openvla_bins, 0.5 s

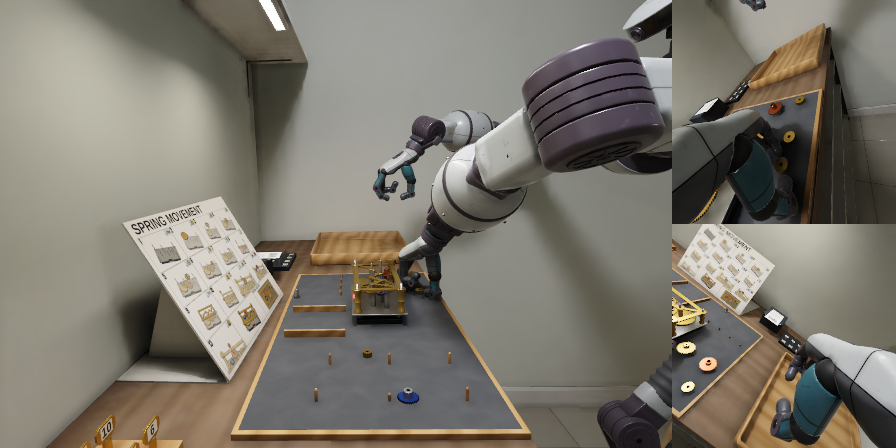R 190 -76 1322, 3 99 16, -100 4 -6, 18, tips 24 31 133, 26 85 135, 9 54 93. L 207 177 1026, 3 99 16, 56 12 -82, 21, tips 24 -29 133, 25 -87 135, 8 -54 93. Base. Camera 357, -3 -99 -16

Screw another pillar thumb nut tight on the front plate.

128 128 128 128 128 128 40 128 128 128 128 128 128 128 128 128 128 129 128 128 128 128 31 128 124 128 128 131 128 128 128 128 128 128 128
